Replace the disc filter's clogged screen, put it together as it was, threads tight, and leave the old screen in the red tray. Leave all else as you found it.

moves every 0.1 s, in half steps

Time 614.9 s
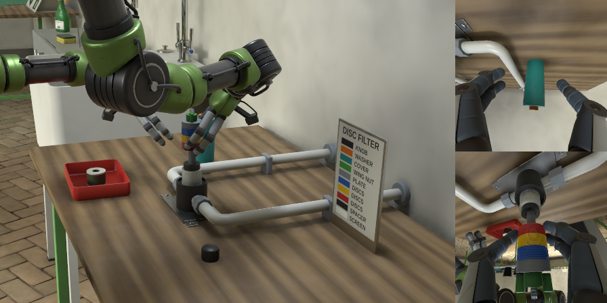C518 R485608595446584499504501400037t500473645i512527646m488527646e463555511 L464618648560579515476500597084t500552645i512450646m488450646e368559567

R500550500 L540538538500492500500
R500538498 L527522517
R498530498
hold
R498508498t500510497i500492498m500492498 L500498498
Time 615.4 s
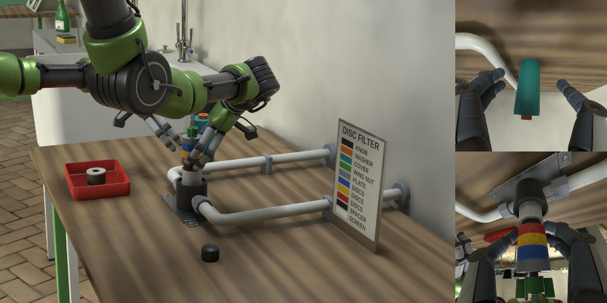C518 R485616596446584499504501400037t500473645i512527646m488527646e463555512 L469622652560579516474500597084t500552645i512450646m488450646e374560573

Rt500503499i500497499m500497499
Rt500499500i500501500m500501500
Rt500498500i500502500m500502500
R500496498500500498500t500499500i500501500m500501500
R504480498500494492500t500498500i500502500m500502500
R506460498501488484500t500492500i500507500m500507500
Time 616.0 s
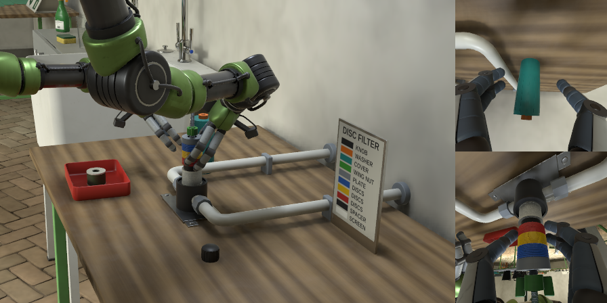C518 R486614595448585498506501400042t500470645i512530646m488530646e463555512 L469622652560579516474500597084t500552645i512450646m488450646e374560573

R510440498501482478500t500483500i500515500m500515500
R508428496503478472500t500477500i500522500m500522500
R504430494506474468500t500477500i500523500m500523500
R500440490508472466500
R495448486510472463500m500509500
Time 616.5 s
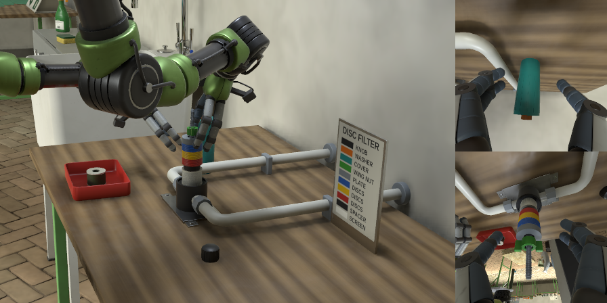C518 R488601594469595494523501403096t500443646i512556647m488556646e460556510 L469622652560579516474500597084t500552645i512450646m488450646e374560573

R493452486512472463500
R489454485512472463500
R489456485510472463500
R491462486509476470500
R494468490507482478500
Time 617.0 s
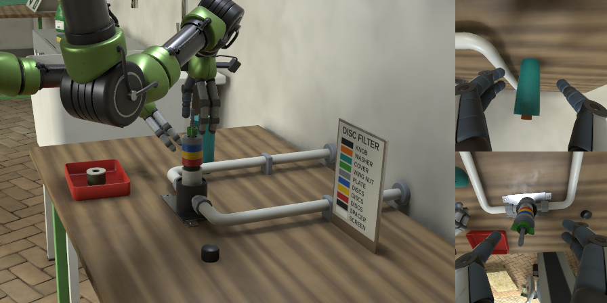C518 R487592592496600499542501409099t500441646i512557646m488558647e454558505 L469622652560579516474500597084t500552645i512450646m488450646e374560573

R496482492505488486500
R498490496502494494500
hold
hold
hold
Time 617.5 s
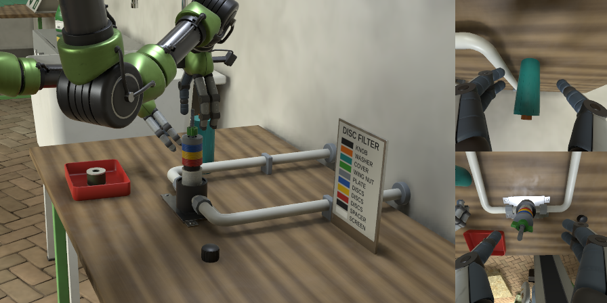C518 R487590591500600500546500411099t500441646i512557646m488558647e453558504 L469622652560579516474500597084t500552645i512450646m488450646e374560573

R489504481 L516502503t500496500i500504500m500504500
R480510465 L536508508t500494500i500505500m500505500
R483518449 L557512513t500497500i500503500m500504500
R493524446 L565514515500500502500t500493500i500506500m500506500
R504532460 L565512515t500499500i500500501m500501500
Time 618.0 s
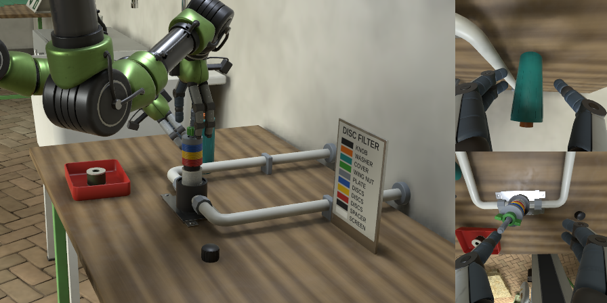C518 R484594584500600500546500411099t500441646i512557646m488558647e450559497 L478624654560579516474500597073t500545645i512456646m488455646e381560578

R507534478 L557508513t500501500
R506524498 L547506512i500498500m500498500
R505512512500502500500 L539504510t500502500
R509502522 L524502507
R515500527 Lt500496500i500504500m500505500
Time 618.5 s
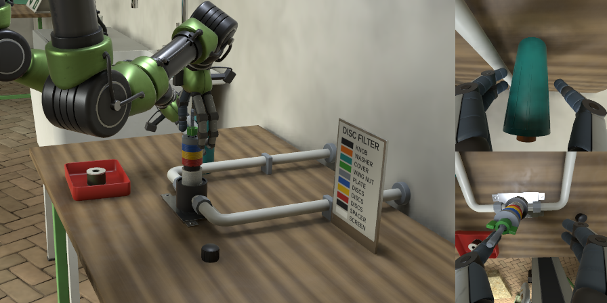C518 R486598585500600500545500411099t500441646i512557646m488558647e449559496 L487625657559579516474500597076t500547645i512454646m488454646e390559584

R529500525 Lt500488500i500512500m500512500
R541500518 Lt500488500i500512500m500512500
R550498498 Lt500493500i500507500m500506500
R549498476 Lt500495500i500504500m500504500
R532498454 Lt500487497i500510498m500510498
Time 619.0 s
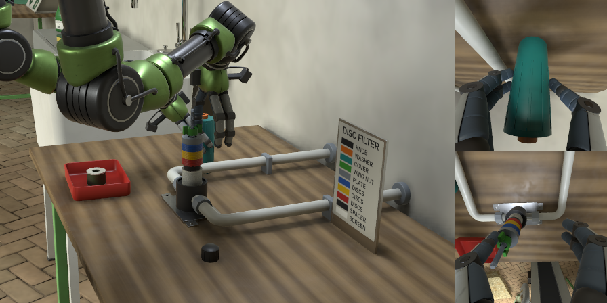C518 R494598586499600500545500411101t500440645i512557646m488558647e454558501 L488626657559579516474500597055t500537646i512464647m488464646e390559584

R509500441 Lt500479495i500516497m500517497
R479500443 Lt500479494i500517496m500517496
R454500458t500503501 L498496496t500478494i500519496m500519496
R435500485500498500500 L498490496
R439500515 L498480498
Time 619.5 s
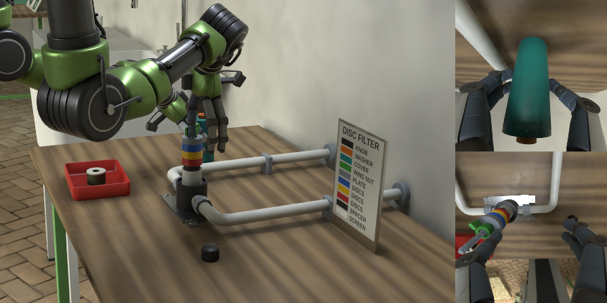C518 R490598577500600500544500410097t500443646i512557646m488558647e448560493 L488625656559579516474500597051t500534645i512465646m488466646e390559584

R458500542 L498468500
R485500557t500498499 L500458500
R517500555t500497499 L500448500
R540500542t500496499 L500444500
R555498513t500496499 L500446498
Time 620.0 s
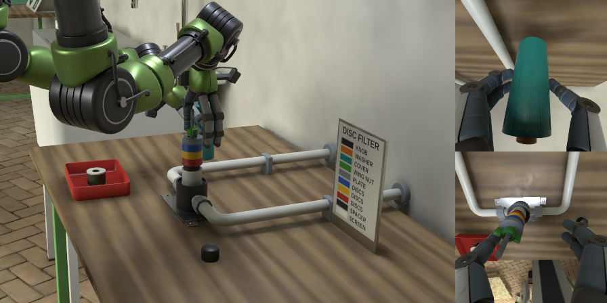C518 R490598587500600500545500411099t500441645i512557646m488558647e451559499 L488615657559579516474500597051t500534645i512465646m488466646e388559583

R555498485 L498452498
R540500456 L498466498
R517500441
R485500441
R460500452t500503501
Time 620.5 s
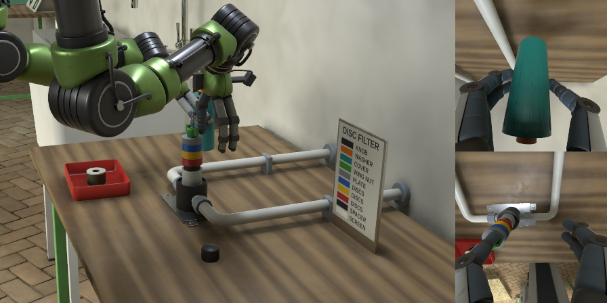C518 R496598580500600501544500410103t500438645i512558646m488558647e451559497 L488611657559579516474500597051t500534645i512465646m488466646e388559582

R439500477t500503501
R432502505
R450500537
R475500555
R509500558 L502500500
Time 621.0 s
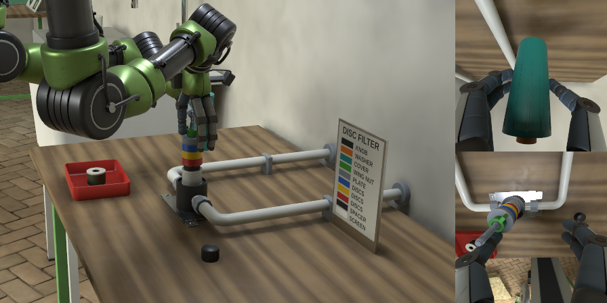C518 R486598583500600500545500411097t500443646i512558646m488558647e448560495 L487610657559579516474500597051t500534645i512465646m488466646e388559582

R536500548t500497499
R553498521t500497499 L500498498
R556498493t500497499
R542498462
R523498445
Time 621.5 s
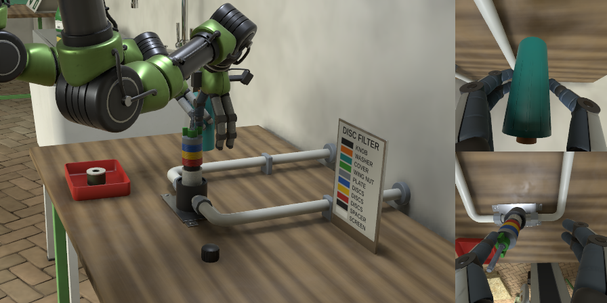C518 R496599584500600500545500411103t500438645i512558646m488558647e453559501 L488611657559579516474500597051t500534645i512465646m488466646e388559582

R495500440
R467500448t500503501
R444502471t500504501
R430502495
R445500529
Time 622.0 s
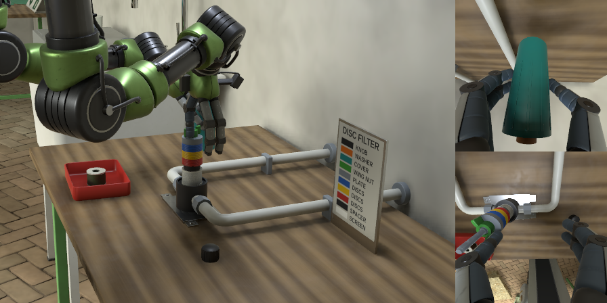C518 R489599578500600500544500410097t500444646i512558646m488558647e448560493 L488610656559579516474500597051t500534645i512465646m488466646e388559582

R464500550
R490500551t500497500
R508500542t500496500
hold
R506498510t500497500
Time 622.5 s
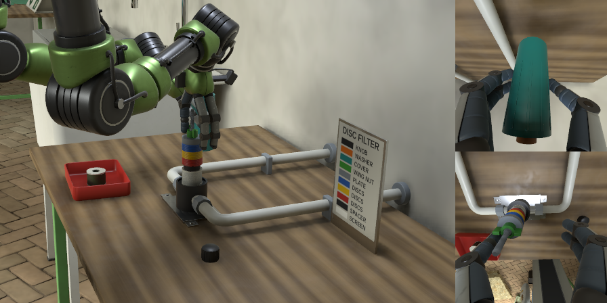C518 R487599586500600500545500411100t500441646i512558646m488558647e450559498 L488611657559579516474500597051t500534645i512465646m488466646e388559582

hold
hold
Rt500499499
hold
hold
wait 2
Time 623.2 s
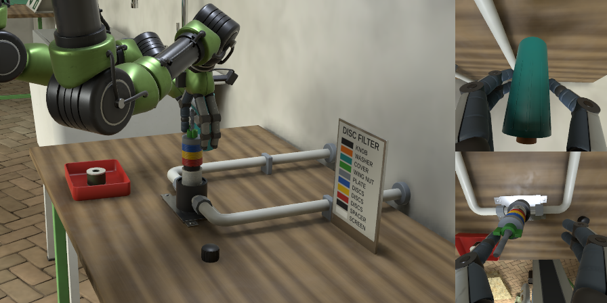C518 R487599586500600500545500411101t500440645i512558646m488558647e451559498 L488610657559579516474500597051t500534645i512465646m488466646e388559582

Rt500501500 L500496498
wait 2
R502498498
R506498500
R510498502
R512498503t500501500
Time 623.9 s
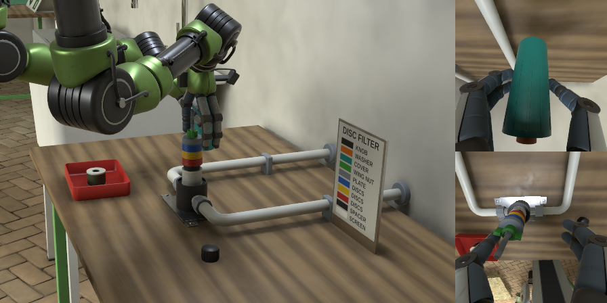C518 R488599587500600500545500411101t500440645i512558646m488558647e451559499 L488610657559579516474500597051t500534645i512465646m488466646e388559583

R512498503
R512498503
R512498501t500501501
R514500499
R514500497
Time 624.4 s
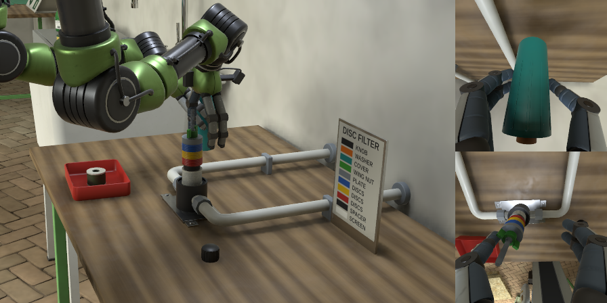C518 R491599587500600500545500411101t500440646i512558646m488558647e452559501 L488610657559579516474500597051t500534645i512465646m488466646e388559582

R514500497
R500498498500500500500
R498498502t500503500
hold
hold
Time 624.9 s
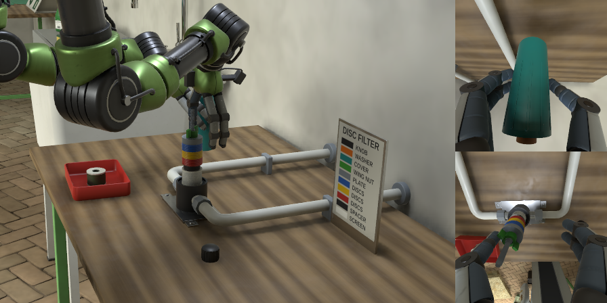C518 R491599588499600500546500411100t500441646i512558646m488558647e453559501 L488610657559579516474500597051t500534645i512465646m488466646e388559583

Rt500502500
hold
Rt500501500i500497500m500497500 L498496498
R496486502i500489500m500489500 L500478492
R490468506t500500501i500488500m500488500 L499452486
R490436508t500500501i500488500m500488500 L498422468500504500500
